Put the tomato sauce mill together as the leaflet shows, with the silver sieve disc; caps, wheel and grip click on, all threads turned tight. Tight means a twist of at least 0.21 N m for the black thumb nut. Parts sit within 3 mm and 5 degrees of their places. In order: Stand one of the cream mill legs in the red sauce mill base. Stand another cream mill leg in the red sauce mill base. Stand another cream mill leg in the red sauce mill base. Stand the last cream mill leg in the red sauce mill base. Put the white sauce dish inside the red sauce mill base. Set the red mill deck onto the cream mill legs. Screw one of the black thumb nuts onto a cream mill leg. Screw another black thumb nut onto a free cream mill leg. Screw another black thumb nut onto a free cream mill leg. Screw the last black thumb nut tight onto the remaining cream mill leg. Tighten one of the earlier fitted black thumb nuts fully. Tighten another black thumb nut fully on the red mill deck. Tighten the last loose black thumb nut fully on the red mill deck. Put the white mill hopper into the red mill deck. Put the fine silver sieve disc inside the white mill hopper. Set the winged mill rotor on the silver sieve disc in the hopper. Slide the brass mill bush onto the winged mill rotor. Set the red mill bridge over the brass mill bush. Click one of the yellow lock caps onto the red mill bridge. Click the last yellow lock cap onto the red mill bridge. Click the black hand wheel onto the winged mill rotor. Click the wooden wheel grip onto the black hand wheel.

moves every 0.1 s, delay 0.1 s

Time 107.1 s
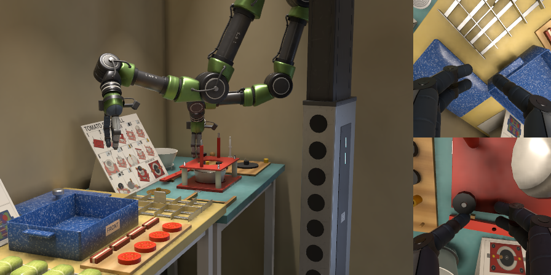C509 R490607813499600500490500401033t500475645i512525647m488525647e573536808 L429571661500600500537500407027t500523645i512479647m488479647e503531704

R519479504t500494500i500504500m500504500
R516464502t500495500
R511451503
R510449508t500499500
R513455514t500501500
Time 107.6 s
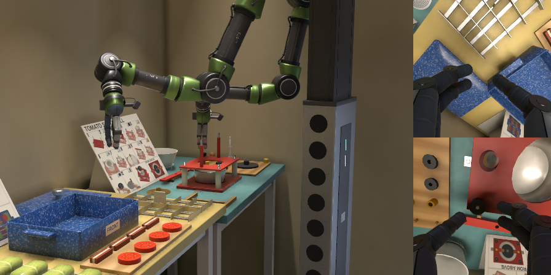C509 R495593815499600500490500401043t500469645i512528647m488529647e579537809 L430570661500600500537500407027t500523645i512479647m488479647e504531704

R519470521
R526486528500499500500
R532505533500493500500
R535521535500487500500
R533531532501481500500
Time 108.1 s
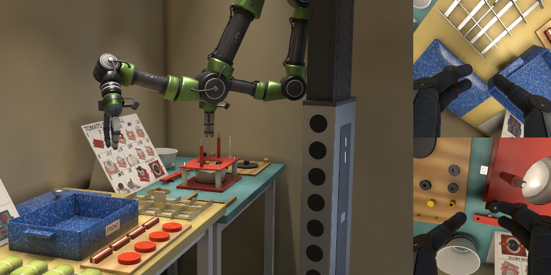C509 R503587825500600499493499400042t500470646i512529647m488529647e587538810 L429570661500600500537500407027t500523645i512479647m488479647e503531704

R529536529501478500500
R524538524501476500500
R521540522500476500500
R519542519500476501500
R517544517500478501500
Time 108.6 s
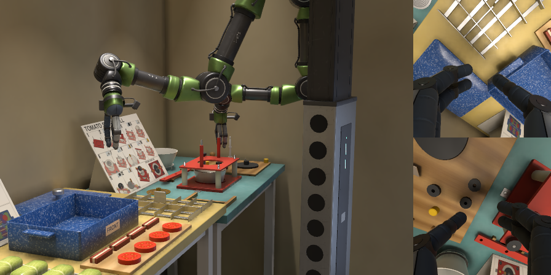C509 R513602836501600500524500403042t500470646i512529647m488529647e602538810 L429570661500600500537500407027t500523645i512479647m488479647e503531704

R514540512500482501500
R509533508501487501500
R506521504
R503511502
hold
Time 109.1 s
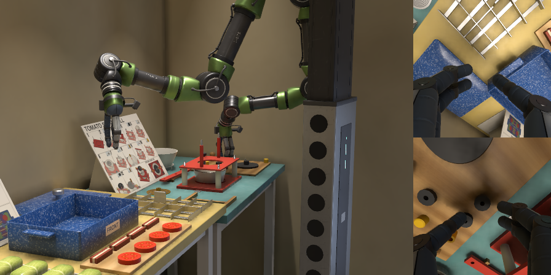C509 R517616840500600500543500410042t500470646i512529647m488529647e607538808 L429570661500600500537500407027t500523645i512479647m488479647e503531704

hold
hold
hold
R501506500
R501513501499499500500
R501520501
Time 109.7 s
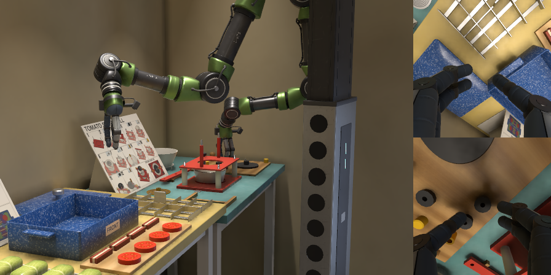C509 R517618840500600500544500410042t500470646i512529647m488529647e607538808 L429570661500600500537500407027t500523645i512479647m488479647e503531704

R501522501t500504500i500496500m500496500
R502521500500500500500t500505499i500496499m500496499
R502518500t500503500i500497500m500496500
Rt500506499i500495499m500495499
R501506500t500512497i500491498m500490498
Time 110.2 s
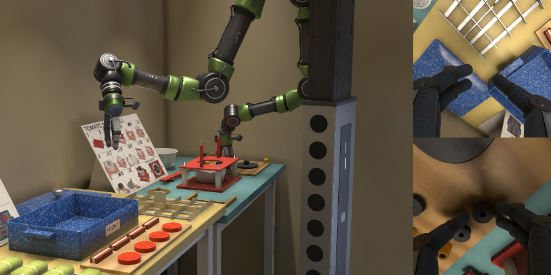C509 R517626840500600500544500410034t500474645i512525646m488525646e604538809 L429570661500600500537500407027t500523645i512479647m488479647e503531704

Rt500499500i500500501m500500501
Rt500501501i500498501m500498501
Rt500500501m500499500
Rt500511497i500492497m500492497
Rt500519493i500486495m500485495
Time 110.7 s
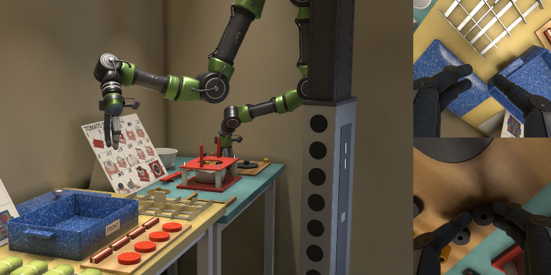C509 R517626840500600500544500410025t500479645i512521647m488521646e604538809 L429570661500600500537500407027t500523645i512479647m488479647e503531704

Rt500499500i500499500m500501500
Rt500505499i500494499m500495499
Rt500512496i500488497m500489497
Rt500519492i500484494m500484495
Rm500486495
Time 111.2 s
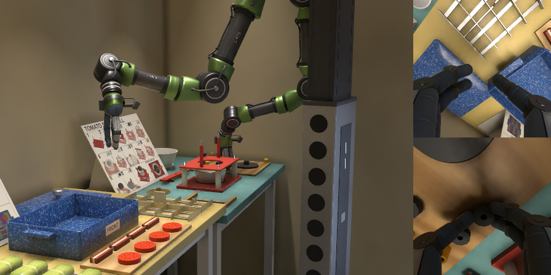C509 R517626840500600500544500410019t500482644i512518646m488518646e604538809 L429570661500600500537500407027t500523645i512479647m488479647e503531704

Rt500518492i500484494m500485495
hold
hold
R502490499
R503480495
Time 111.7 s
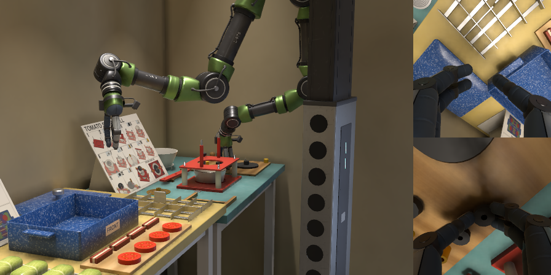C509 R517626840500600500544500410019t500483644i512518646m488518646e604538809 L429570661500600500537500407027t500523645i512479647m488479647e503531704

R505469485500498500500
R508462474500497500500
R512456463500495500500
R513451455500494500500
R515450449499493500500
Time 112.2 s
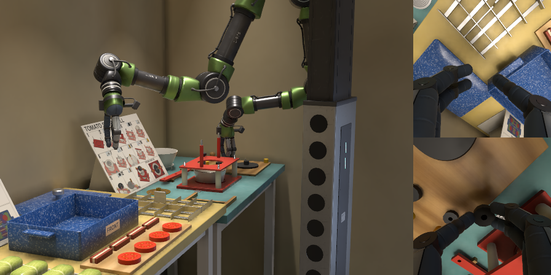C509 R520613831500600500547500412019t500483644i512518646m488518646e611537809 L429570661500600500537500407027t500523645i512479647m488479647e503531704

R516451447499493500500
R516456448499494500500
R514463453499495500500
R512475461499496499500
R509486471
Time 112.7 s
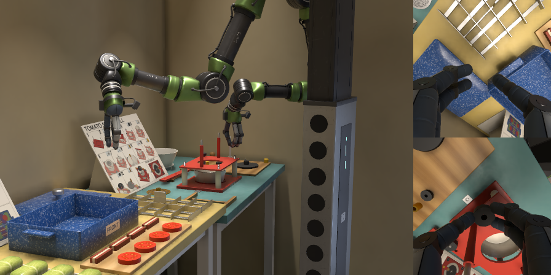C509 R525595811499600500555501416019t500483644i512518646m488518646e619535816 L429570661500600500537500407027t500523645i512479647m488479647e503531704

R506494482
hold
hold
hold
hold
R500510501
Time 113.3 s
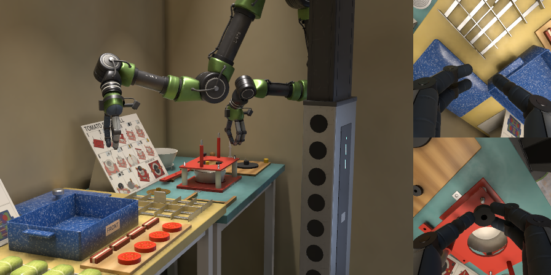C509 R527593805500600500556499417019t500483644i512518646m488518646e618535819 L429570661500600500537500407027t500523645i512479647m488479647e503531704

R500520501
R500528501
R501528500
R501523500
R501518500
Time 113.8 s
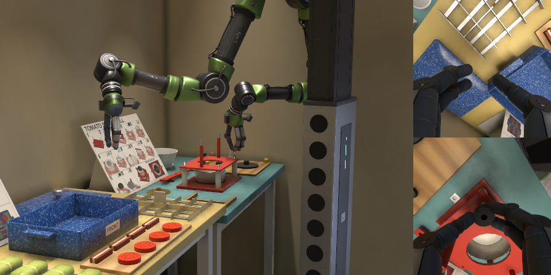C509 R527601805501600500556499417019t500483644i512518646m488518646e617536818 L429570661500600500537500407027t500523645i512479647m488479647e503531704

R501515500
R501514501500502501500
R501510501500511501500
R502505501500523501500
R502502500500532500500
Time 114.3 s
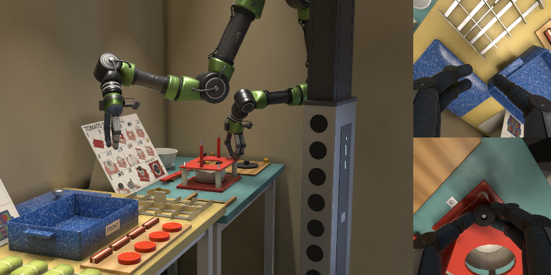C509 R527607805500600500551500414018t500483644i512518646m488518646e616536818 L429570661500600500537500407027t500523645i512479647m488479647e503531704

R502502500500534500500
R501502500500526500500
hold
R501502500
hold
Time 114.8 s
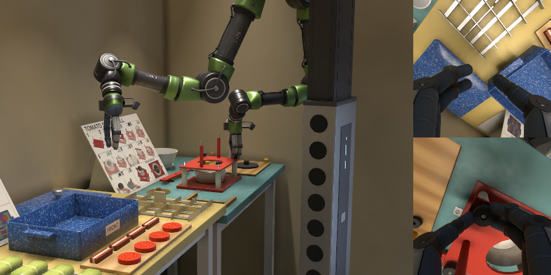C509 R527607805500600499519499402018t500482644i512518646m488517646e611537816 L429570661500600500537500407027t500523645i512479647m488479647e503531704

hold
hold
R501501499t500509498i500492498m500493498
R501500498501501500500t500499500i500499500m500499500
R502500494t500499500i500501500m500501500
R504500490t500498499i500503500m500503500
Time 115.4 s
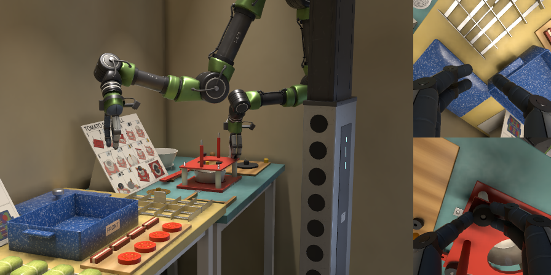C509 R527606805500600500517500402021t500480645i512518646m488517646e610537816 L429570661500600500537500407027t500523645i512479647m488479647e503531704

R511500489t500498499i500504500m500505500
R517500489i500504500m500504500
R521500487t500504499
R519500483t500508498
R511500479t500511498
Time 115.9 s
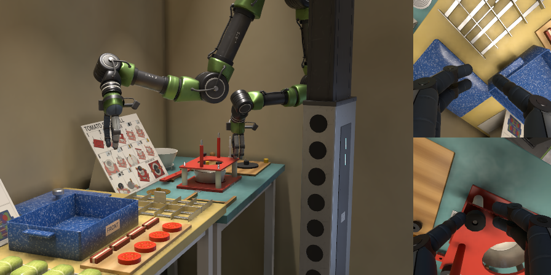C509 R531607802500600501517501401035t500469645i512522646m488522646e613537819 L429570661500600500537500407027t500523645i512479647m488479647e503531704

R502500477t500512498
R491499479t500512498
R484499483t500506499m500501500
R480500491t500501500
R480500499t500495502i500501501m500502501
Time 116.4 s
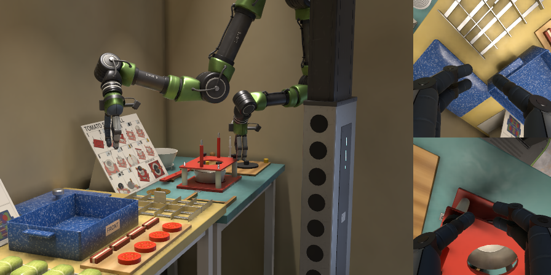C509 R531607794499600500517500401023t500482643i512523646m488522646e609537818 L429570661500600500537500407027t500523645i512479647m488479647e503531704

R483500507t500493502i500502501m500502501
R486499513t500493502
R493500518t500493501i500501500
R501500521t500493501m500501500
R510500520
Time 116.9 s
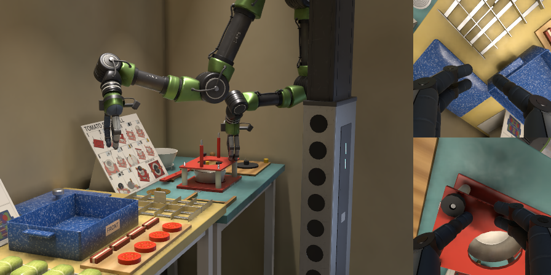C509 R523606796500600500517500401029t500478644i512524647m488524647e604538815 L429570661500600500537500407027t500523645i512479647m488479647e503531704

R518500518t500494502
R525501511t500495501
R529501504
R526501493500500500500t500502500
R520500486t500505500
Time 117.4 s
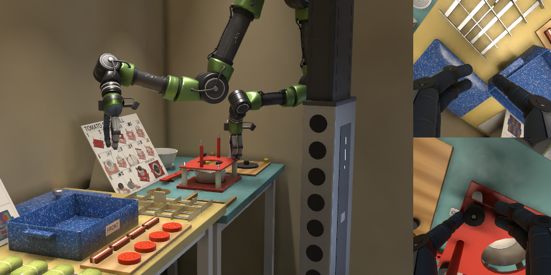C509 R529607802500600500517500402040t500467646i512525647m488525647e612537818 L429570661500600500537500407027t500523645i512479647m488479647e503531704

R511500481t500507499
R502500479t500508499
R492500480t500509498
R483499482t500510498
R475499488t500508498
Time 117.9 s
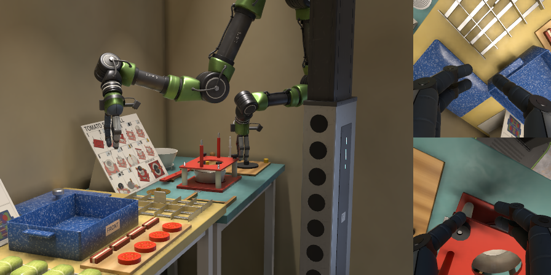C509 R534607797501600501517501401037t500471646i512525647m488525647e611537820 L429570661500600500537500407027t500523645i512479647m488479647e503531704

R473499496
R478501506
R484500513t500496501
R493500519t500495501
R502499521t500495502
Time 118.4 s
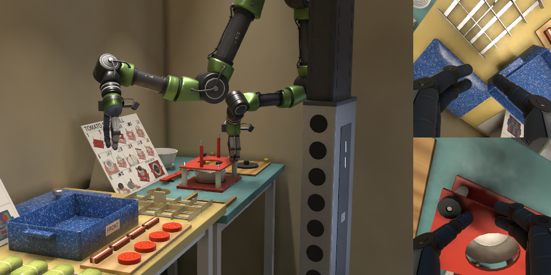C509 R524607796500600500517500402029t500479644i512525647m488525647e604538815 L428571661500600500537500407027t500523645i512479647m488479647e503531704

R511500519t500495501
R518500515t500495501
R525501510t500496501
R528501503
R526501493t500504500
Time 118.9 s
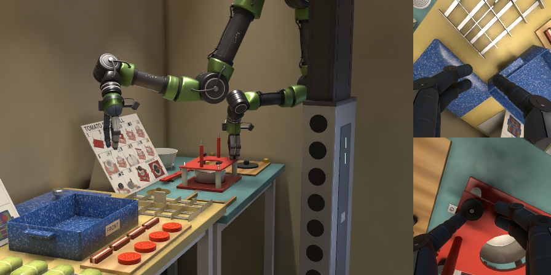C509 R527607802500600500518500402039t500468646i512525647m488525647e611537818 L428571661500600500537500407027t500523645i512479647m488479647e503531704

R520500486t500506499
R510500480t500507499
R501500478t500508499
R491500479t500509498
R483499482t500508498
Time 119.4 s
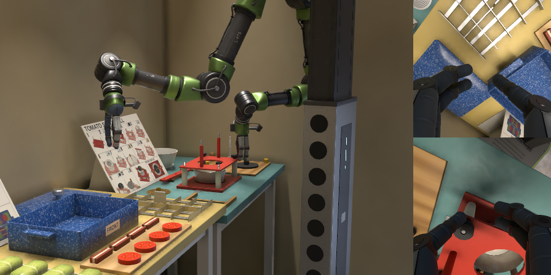C509 R533607797500600501517501401036t500472646i512525647m488525647e611537819 L429570661500600500537500407027t500523645i512479647m488479647e503531704

R477499488t500506498
R475499497t500501500
R479500506t500498501
R484500513t500496501
R493500518t500495501
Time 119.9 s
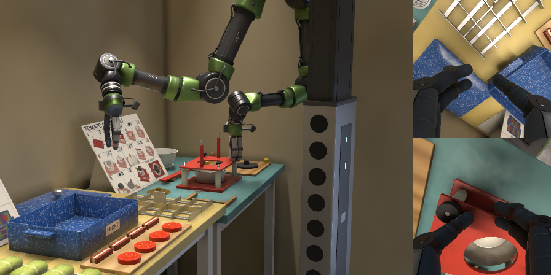C509 R526607794500600500517500402028t500480644i512525647m488525647e605538816 L429571661500600500537500407027t500523645i512479647m488479647e503531704

R502500521t500495501
R511500520t500493502
R519500517t500493502
R526501510
R531501502
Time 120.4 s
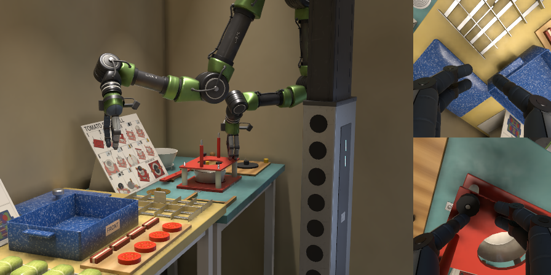C509 R525607801499600500518500402037t500470646i512525647m488525647e609537817 L429571661500600500537500407027t500523645i512479647m488479647e503531704

R529501492
R523500484t500505499
R512500478t500506499
R502500475t500507498
R490500478t500504499
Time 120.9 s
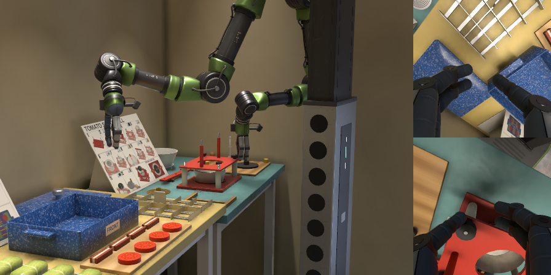C509 R534607799499600500518500402037t500471646i512525647m488525647e613536820 L429570661500600500537500407027t500523645i512479647m488479647e503531704

R482500482t500503499
R476499490
R474499498
R477500508
R482500516t500499501
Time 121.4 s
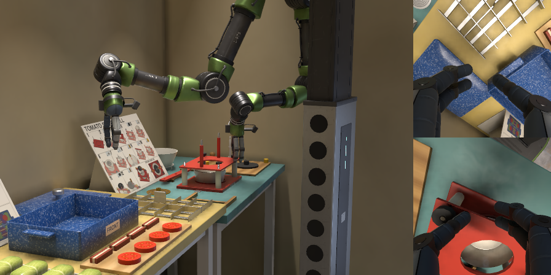C509 R526607792500600500517500402032t500476645i512525647m488525647e604538815 L429570661500600500537500407027t500523645i512479647m488479647e503531704

R491500521t500498501
R501499524
R512499522
R520499518
R526500511
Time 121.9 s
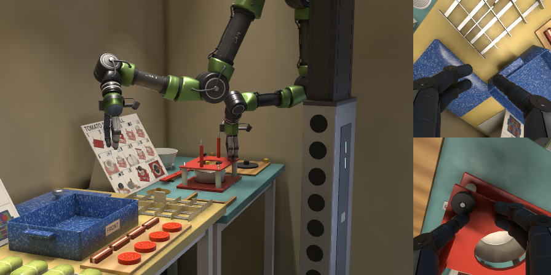C509 R523607799500600500518500402033t500474646i512525647m488525647e605538815 L429570661500600500537500407027t500523645i512479647m488479647e503531704

R531501503
R530501492t500505499
R525500485t500507498
R515500485t500508498
Rt500508498
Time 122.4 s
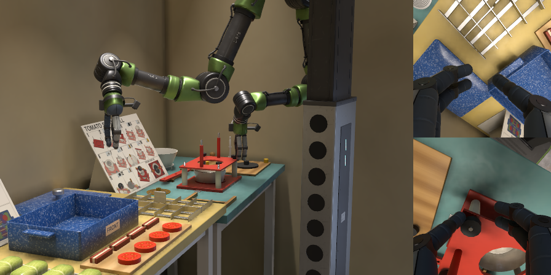C509 R534607800499600500517500402037t500471646i512525647m488525647e613536820 L429570661500600500537500407027t500523645i512479647m488479647e503531704

hold
Rt500499500
Rt500498501
hold
hold
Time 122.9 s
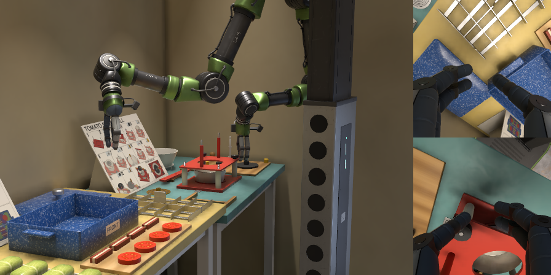C509 R534607798500600500517500402033t500475645i512525647m488525647e613536820 L429570661500600500537500407027t500523645i512479647m488479647e503531704

Rt500499500
R502500500
R502500500
hold
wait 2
R499499492
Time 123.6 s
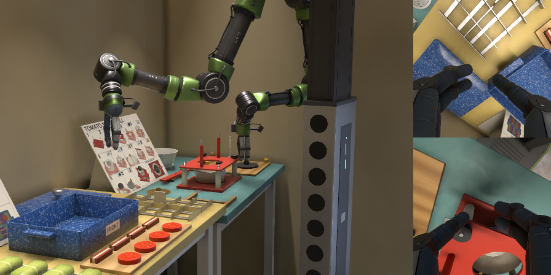C509 R535608798500600500517500402034t500474645i512525647m488525647e613536820 L429570661500600500537500407027t500523645i512479647m488479647e503531704

R496499485
R489499481
R482500483
R476500490
R474500498
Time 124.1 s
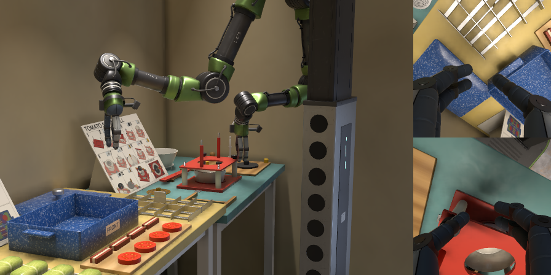C509 R531607793500600500517500402033t500475645i512525647m488525647e607538818 L429570661500600500537500407027t500523645i512479647m488479647e503531704

R476500508
R481499516
R491499521
R501499524
R512500522
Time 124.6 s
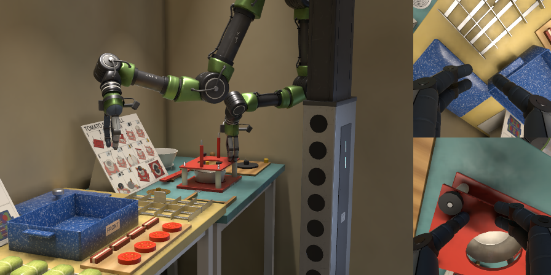C509 R523607797500600500517500402034t500474645i512525647m488525646e604538815 L429570661500600500537500407027t500523645i512479647m488479647e503531704

R520500518
R527501511
R532501503t500502500
R531501493
R525500484t500507499
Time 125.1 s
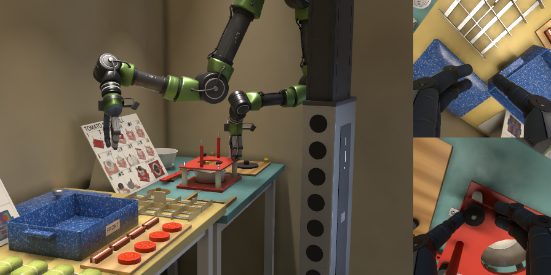C509 R530607802499600500518500402040t500468646i512525647m488525646e613537819 L429570661500600500537500407027t500523645i512479647m488479647e503531704

R514500477t500509499
R502499474t500510498
R489499474t500514498
R480499476t500521496
R471499481t500527496
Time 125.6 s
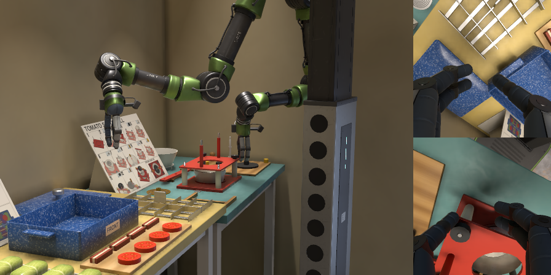C509 R535608797501600502516502401052t500456647i512525647m488525646e609537819 L429570662500600500537500407027t500523645i512479647m488479647e503531704

R465498487t500533494
R463497494t500539493
R463497500t500542491
R499500495500499500500t500531493i500513500m500513500 B500500500
Rt500533492m500513500
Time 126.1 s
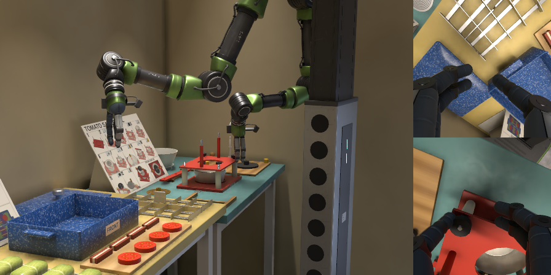C509 R529608799503600503512502401054t500455647i512525647m488528647e605538816 L430569662499600500537500407027t500523645i512479647m488479647e503531704

Rt500532492m500511500
Rt500531492m500505500
R499498490m500501500
hold
Rt500529493
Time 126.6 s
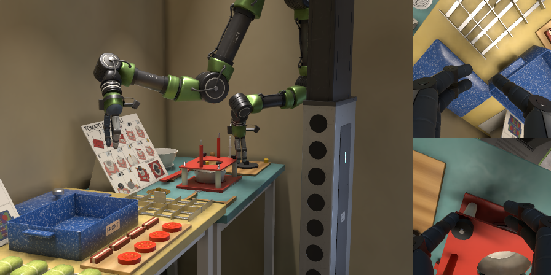C509 R532609798504600505511504401061t500459645i512537647m488539647e607538817 L429570662500600500537500407027t500523645i512479647m488479647e503531704

hold
Rt500513498i500495500m500495500
Rt500504500i500488500m500488500
R497497491t500501500m500488500
R497497493499499501500t500505500i500500499m500500499
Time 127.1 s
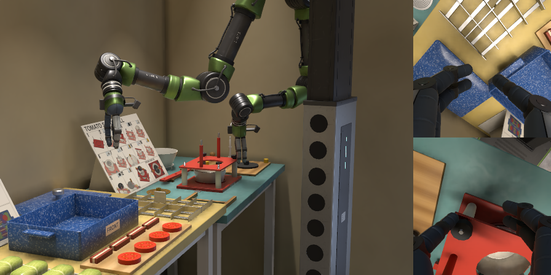C509 R532609798504600504511504401059t500458645i512534647m488534647e607538817 L429570662500600500537500407027t500523645i512479647m488479647e503531704

R497495495t500515499i500499499m500499499
R497488496t500525496i500494498m500494498
R497480496t500530494i500489497m500488497
R496475495
R494475493t500526494i500490498m500490498
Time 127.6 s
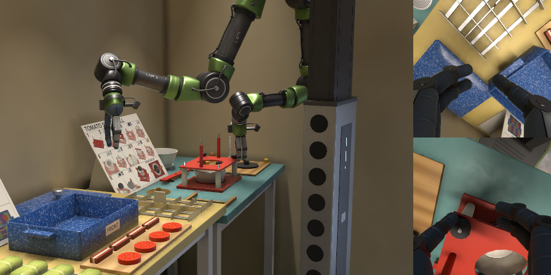C509 R533606797505600503510503401040t500465645i512522644m488523645e607538817 L429570662500600500537500407027t500523645i512479647m488479647e503531704

R494483493t500523494i500490498m500490498
Rt500513497i500490498m500490498
R501497500t500489506i500509504m500509504
Rm500512504
hold
